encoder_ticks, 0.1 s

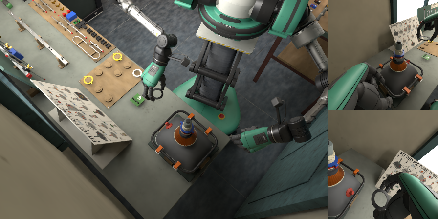R joints 105 59 -99 128 56 -79 93, 474 -156 255, 4 12 -99, 95 -30 0, 48, tips 15 15 124, 24 78 125, 6 78 125, -10 40 64, -21 39 58. L joints 57 55 -39 92 101 -75 -4, 512 197 265, -30 -37 -88, -78 62 1, 21, tips 15 -21 125, 15 -72 125, 6 -43 74, -10 -40 66, -21 -39 60. Torso joints 267. Base. Camera 932 95 1152, -40 -19 -90, -42 91 0
3247,2716,921,3500,2687,1150,3111,48,15,15,124,24,78,125,6,78,125,-10,40,64,-21,39,58,2701,2673,1600,3094,3195,1192,2007,21,15,-21,125,15,-72,125,6,-43,74,-10,-40,66,-21,-39,60,267,0,0,2048

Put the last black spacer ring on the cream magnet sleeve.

3277,2593,945,3417,2738,1115,3133,45,15,16,124,24,77,125,6,77,125,-10,40,64,-21,39,58,2701,2674,1601,3095,3196,1192,2008,21,15,-21,125,15,-72,125,6,-43,74,-10,-40,66,-21,-39,59,266,0,0,2048
